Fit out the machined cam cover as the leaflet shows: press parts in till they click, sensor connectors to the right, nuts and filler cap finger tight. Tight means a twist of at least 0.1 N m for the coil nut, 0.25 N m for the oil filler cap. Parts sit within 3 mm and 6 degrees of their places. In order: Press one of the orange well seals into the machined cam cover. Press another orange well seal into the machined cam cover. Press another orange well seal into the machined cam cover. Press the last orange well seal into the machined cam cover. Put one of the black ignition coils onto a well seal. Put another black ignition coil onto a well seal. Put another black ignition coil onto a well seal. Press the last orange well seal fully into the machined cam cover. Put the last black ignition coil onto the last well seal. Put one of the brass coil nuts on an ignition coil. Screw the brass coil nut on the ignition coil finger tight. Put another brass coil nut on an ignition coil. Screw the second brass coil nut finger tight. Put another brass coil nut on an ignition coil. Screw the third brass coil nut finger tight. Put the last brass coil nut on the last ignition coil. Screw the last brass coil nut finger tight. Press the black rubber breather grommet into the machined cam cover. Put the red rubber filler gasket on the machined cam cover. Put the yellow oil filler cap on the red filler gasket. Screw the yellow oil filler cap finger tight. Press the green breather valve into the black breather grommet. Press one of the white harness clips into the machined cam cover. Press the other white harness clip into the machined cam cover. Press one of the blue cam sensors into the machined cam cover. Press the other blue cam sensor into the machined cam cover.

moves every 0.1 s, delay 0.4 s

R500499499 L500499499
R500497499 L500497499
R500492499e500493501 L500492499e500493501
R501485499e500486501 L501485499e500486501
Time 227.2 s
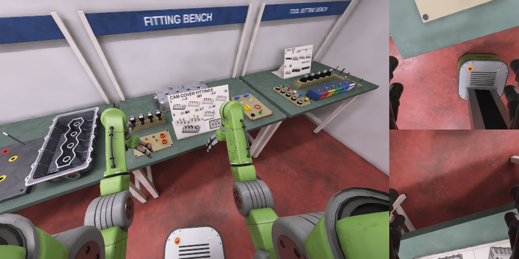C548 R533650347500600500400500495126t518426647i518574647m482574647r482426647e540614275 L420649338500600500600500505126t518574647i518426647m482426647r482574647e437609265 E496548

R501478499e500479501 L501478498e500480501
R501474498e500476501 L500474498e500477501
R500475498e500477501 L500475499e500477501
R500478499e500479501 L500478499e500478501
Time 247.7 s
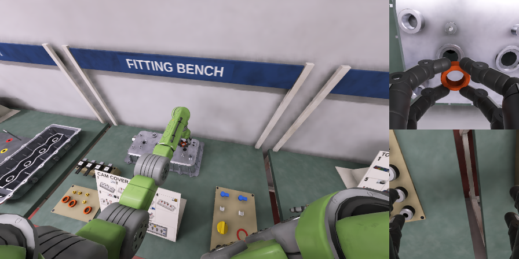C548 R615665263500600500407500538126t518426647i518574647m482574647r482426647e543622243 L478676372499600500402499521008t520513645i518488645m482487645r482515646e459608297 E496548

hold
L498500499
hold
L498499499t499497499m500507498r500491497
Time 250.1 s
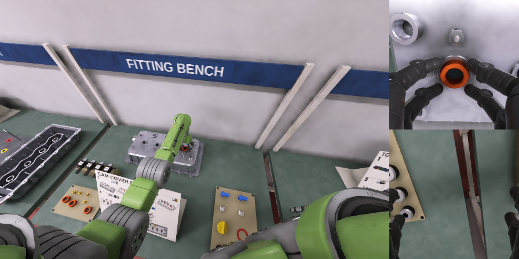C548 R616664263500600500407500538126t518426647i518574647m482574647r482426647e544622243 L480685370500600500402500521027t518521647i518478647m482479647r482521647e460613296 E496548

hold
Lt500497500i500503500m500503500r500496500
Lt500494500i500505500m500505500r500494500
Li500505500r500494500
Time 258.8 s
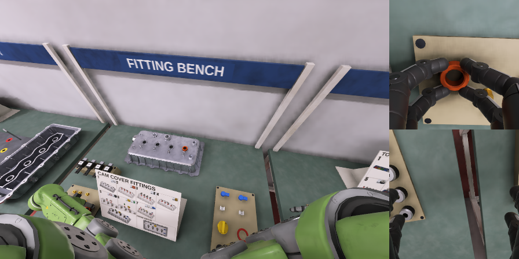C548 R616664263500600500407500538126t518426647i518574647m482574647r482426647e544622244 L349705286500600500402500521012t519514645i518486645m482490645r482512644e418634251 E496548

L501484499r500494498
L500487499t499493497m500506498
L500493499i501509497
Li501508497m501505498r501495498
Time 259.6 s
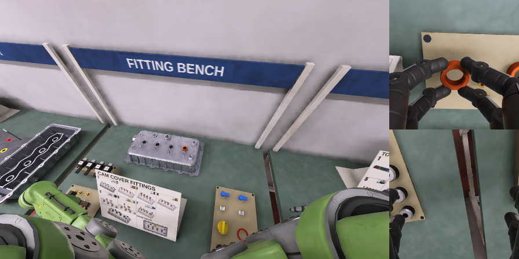C548 R616664263500600500407500538126t518426647i518574647m482574647r482426647e544622244 L349696286500600500402500521013t520514646i518485645m482489645r482513645e418632251 E496548

L504490522t499489496i501515494m501511495r501489496
L506485534i501514494m501511495r501490495
L507481544t498491496i501512495m501509496r501492496
L508479549t498492497i501510496m501507498r501494498
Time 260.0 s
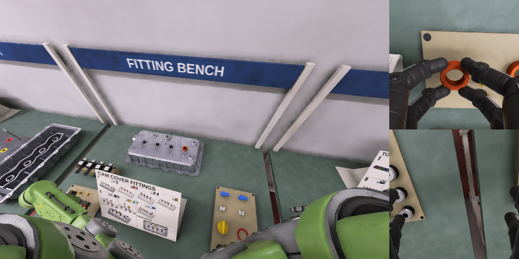C548 R616664263500600500407500538126t518426647i518574647m482574647r482426647e544622244 L349696287500600500402500521013t519514646i518485645m482488645r482513645e418632251 E496548

L509478549i501510497m501506498r501495499
L512478549i501510496m501507497r501495498
L516478547t499494497i501507497m501505498r501497498
L521482546t499495498i501505498m501502499r501499499
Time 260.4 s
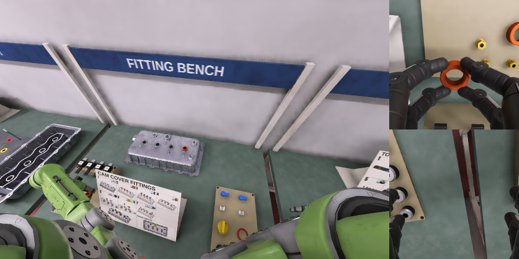C548 R616664263500600500407500538126t518426647i518574647m482574647r482426647e544622244 L352689304500600500402500521012t519514646i518485645m482489645r482513645e416628258 E496548

L526488545t499496498i501504499m501501500r501500500
L531493542t499493498i501507498m501504499r501497500
L536496540t499491496i502510496m502508497r502494498
L541498535t499492497i502509497m502507498r502495499
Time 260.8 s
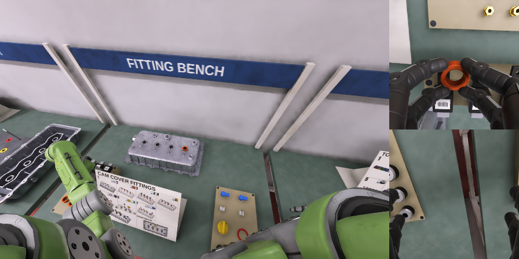C548 R616664263500600500407500538126t518426647i518574647m482574647r482426647e545622243 L358680325500600500402500521013t519514646i518485645m482488645r482513645e413622269 E496548

L545497531i502510496m502507497r502494498
L548497526t499494498i502508497m502505498r502497499
L550497522t499495498i502507498m502504499r502497499
L551497519i502506498m502503499r502498499
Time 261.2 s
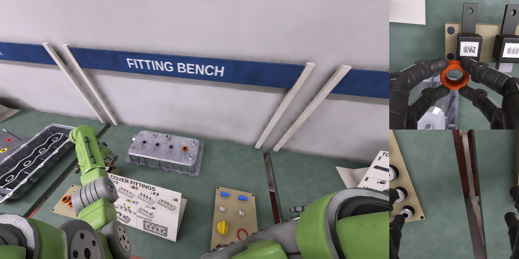C548 R616664263500600500407500538126t518426647i518574647m482574647r482426647e544622243 L373678344499600500402500521013t519514646i518485645m482488646r482514645e415617279 E496548

L551497518i502507498m502504499r502497499
L551497518t499496498i502506498m502503499r502498499
L552497518t498495498i502507498m502504498r502497499
L551497518t499496498i502506498m502503499r502499500
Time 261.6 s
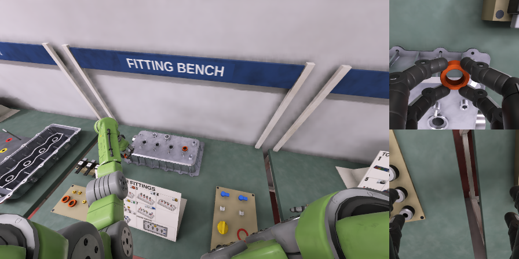C548 R616664263500600500407500538126t518426647i518574647m482574647r482426647e544622243 L394677355499600500402499521013t519514646i518485646m482488646r482514645e424616283 E496548

L551498517t499494498i502507497m502504498r502497499
L551499517i502508497m502505498r502496499
L551502517t499492497i502509497m502507498r502494498
L550504517t499491496i502511496m502508497r502492497
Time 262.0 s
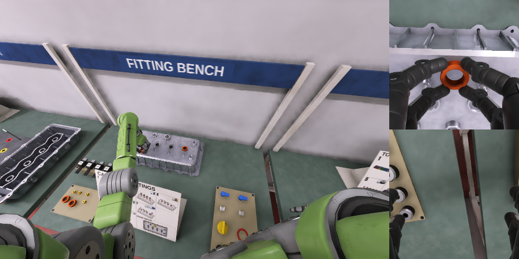C548 R616664263500600500407500538126t518426647i518574647m482574647r482426647e544622243 L417676363499600500402499521014t519514646i518485646m482488646r482514645e433615287 E496548

L547504516i502511496m502508497r502492497
L538503513i502510496m502507497r502494498
L527502509t498492497i502510496m502507497r502494498
L513500504i502510496m502507497r502494498
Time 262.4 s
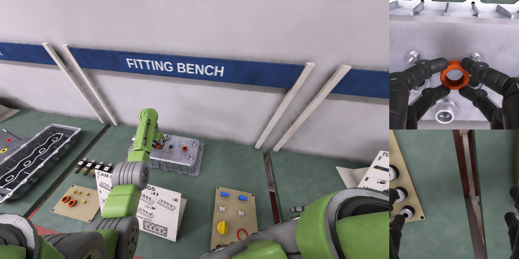C548 R616664263500600500407500538126t518426647i518574647m482574647r482426647e544622243 L440676371499600500402499521013t519514646i518485645m482488646r482514646e441612293 E496548

Lt498494498i502509497m502505498r502496499
Lt499495498i502506498m502503499r502498499
Li502506498m502503499r502498499
Li502506498m502503499r502498499
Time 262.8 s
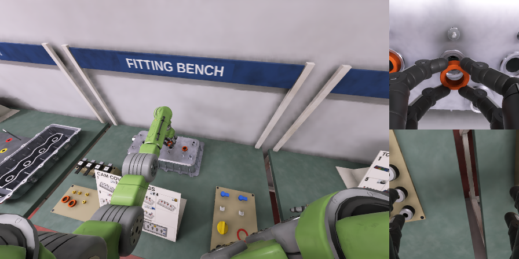C548 R616664263500600500407500538126t518426647i518574647m482574647r482426647e544621243 L455678376499600500402499521013t519514646i518485645m482488645r482513645e449608299 E496548

Li502506498m502504499r502498500
L499500499i502507497m502504498r502497499
Li502507498m502504498r502497499
Li502506498m502504499r502497499
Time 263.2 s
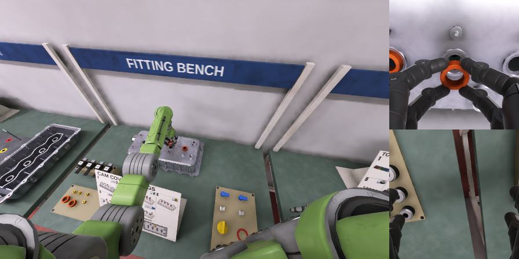C548 R616664263500600500407500538126t518426647i518574647m482574647r482426647e544621243 L456678376500600500402500521013t519514646i518485645m482488646r482514645e449608299 E496548

Li502506498m502504499r502497499
Li502507498m503504499r503497499
L499499499i502507498m503504498r503497499
L499504499i503507498m503504498r502497499
L499512498i503507497m503504498r502498499
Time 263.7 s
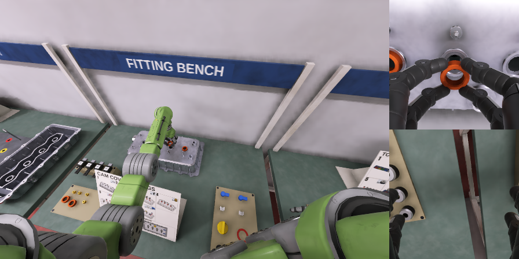C548 R616664263500600500407500538126t518426647i518574647m482574647r482426647e544622243 L455678376500600500402500521013t519514646i518485645m482488645r482514646e449609299 E496548

L499516498i503506498m503504499r502498499
L499515498i503507498m503504499r502498499
L499509499t499497499i501503499m501502500r501499500
L500503499t500501500i500501500m500500499r500499500
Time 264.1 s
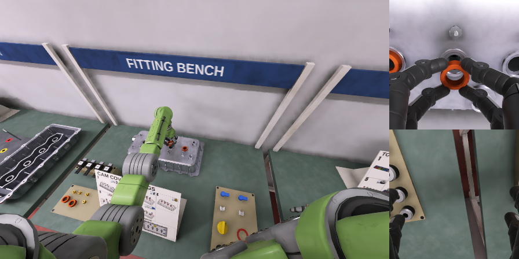C548 R616664263500600500407500538126t518426647i518574647m482574647r482426647e544621243 L455679376500600500402500521013t519514646i518485646m482488645r482514646e449609299 E496548

Li500499500m500499500r500501500
Lt500502500i500498500m500498500r500502500
Lt500502500i500498500m500497500r500503500
Lt500502500i500498500m500497500r500503500
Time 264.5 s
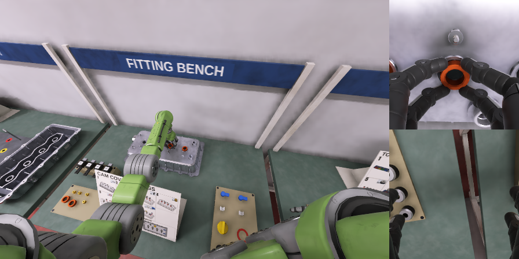C548 R616664263500600500407500538126t518426647i518574647m482574647r482426647e544621243 L455685376500600500402500521014t519515646i518485646m482488646r482514645e449611300 E496548

Lt499503500i500497500m500496500r500504500
hold
Lt499502500m500496500
Lt500502500r500502500
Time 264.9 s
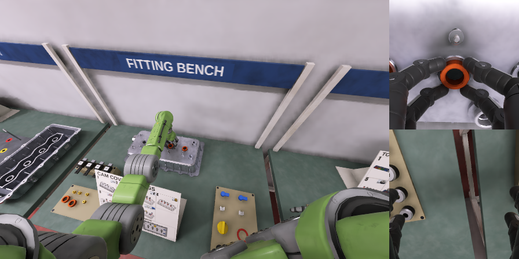C548 R616664263500600500407500538126t518426647i518574647m482574647r482426647e544622243 L455685376500600500402500521019t520517646i518482646m482485646r482516646e449611300 E496548

L499497499i500499501m500497501r500502501
L499494498
L499492498
L499492498
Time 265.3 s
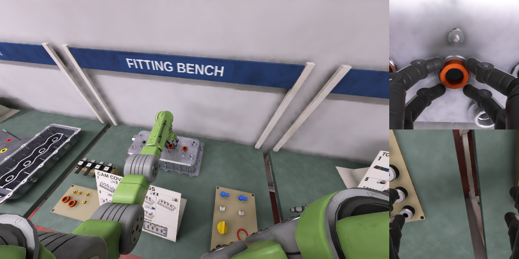C548 R616664263500600500407500538126t518426647i518574647m482574647r482426647e544622243 L455685376500600500402500521024t519520646i518480646m482481646r482520646e449611299 E496548

L499494498
L499496498
L499498499
hold
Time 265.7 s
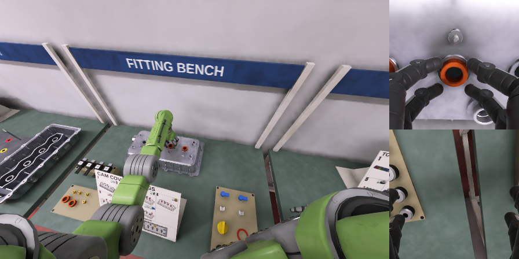C548 R616664263500600500407500538126t518426647i518574647m482574647r482426647e544622243 L455683376500600500402500521027t519522646i518479647m482479647r482522647e449611299 E496548

Lt500496501i500506500m500505500r500495500
hold
Lt500495500i500506500m500505500r500495500
Lt500494500i500506500m500505500r500495500
Lt500494500i500506500m500505500r500495500
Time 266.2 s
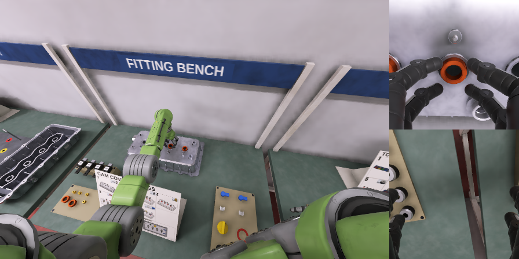C548 R616664263500600500407500538126t518426647i518574647m482574647r482426647e544622243 L455682376500600500402500521027t519522646i518479647m482479647r482522647e449610299 E496548

Lt500494500i500506500m500505500r500495500
Lt500494500i500506500m500505500r500495500
Lt500494500i500506500m500505500r500495500
Lt500494500i500505500m500506500r500495500
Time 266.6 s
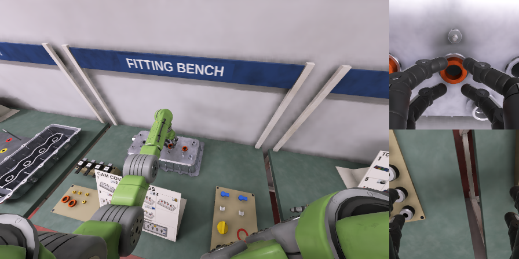C548 R616664263500600500407500538126t518426647i518574647m482574647r482426647e544622243 L455682376500600500402500521014t519516647i518485647m482484647r482516647e449610299 E496548

Lm500506500r500495500
L499501499t500497499i500504498m500502499r500498499
L499504499t500492496i500512495m500509496r500491496
L500506499t499487493i500519490m500517491r500483491
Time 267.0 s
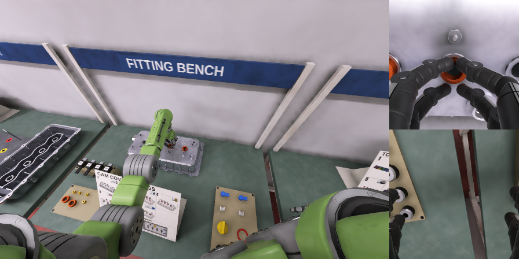C548 R616664263500600500407500538126t518426647i518574647m482574647r482426647e544622243 L455682376500600500402500521000t519508647i518492647m482490647r482511647e449610299 E496548

L500507498t499477486i500532479m500530481r500470481
L499508498t500477486i500533478m500530480r500469480
Li500533479r500470481
Lm500529481
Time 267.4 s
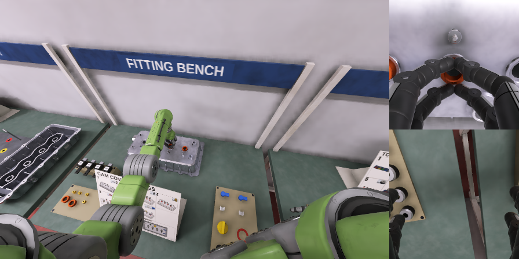C548 R616664263500600500407500538126t518426647i518574647m482574647r482426647e544622243 L455683376500600500402500521000t519506647i518494647m482494646r482507646e449610299 E496548

hold
hold
L498502498
L497496498t500478487i500532480r500471482
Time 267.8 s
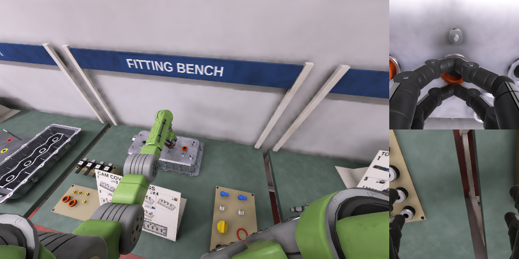C548 R615664264500600500407500538126t518426647i518574647m482574647r482426647e544622244 L455683377500600501402500521000t518504646i518495646m482496646r482505645e448610301 E496548

L489491496500498500500t500488492i500521487m500518488r500481489
L479487493501494500500t500506499i500499497m500497498r500502498
L466488489501490500500t500519500i500482500m500481501r500518501
L454491486500487499500t500518501i500480501m500481502r500519502
L448495485500486499500t500514501m500484502r500516502
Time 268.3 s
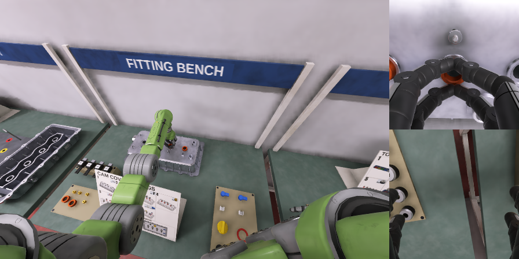C548 R616664263500600500407500538126t518426647i518574647m482574647r482426647e544622243 L455683376500600500402500521000t519504646i518495647m482496646r482505645e449610299 E496548

L447498486500485500500
L447500486499485501500
L447501486499485501500
L447501486500485500500
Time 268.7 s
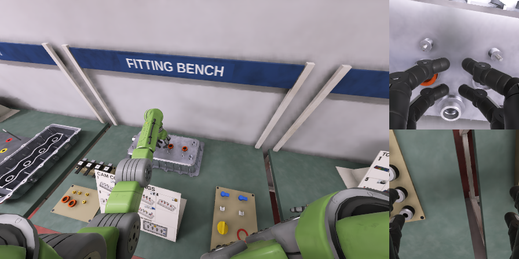C548 R616664263500600500407500538126t518426647i518574647m482574647r482426647e544621243 L440678372500600501400500507021t519520646i518483646m482482646r482518646e442611294 E496548

L447501486500485500500
L447500485500485501500
L448500484500485501500
L448500484500485501500
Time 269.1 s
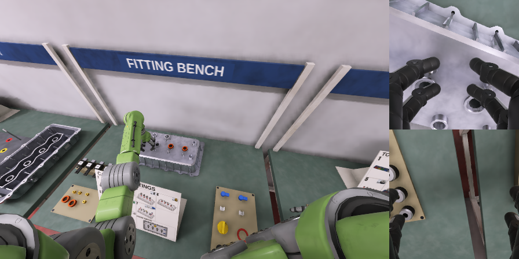C548 R616664263500600500407500538126t518426647i518574647m482574647r482426647e544621243 L417678367500600500401500484034t519525646i518475647m482475647r482525647e433611291 E496548

L448501482500485501500
L450501479500486500500
L452500476500486500500
L454500472500485501500
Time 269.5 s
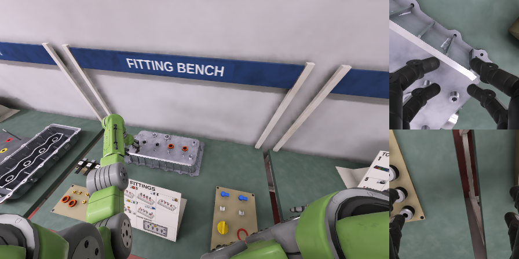C548 R616664263500600500407500538126t518426647i518574647m482574647r482426647e544621243 L394678361500600500407500462034t519525646i518475647m482475647r482525647e423611289 E496548

L456500468500485501500
L458500465500485501500
L461500462500485501500
L465502459500485501500
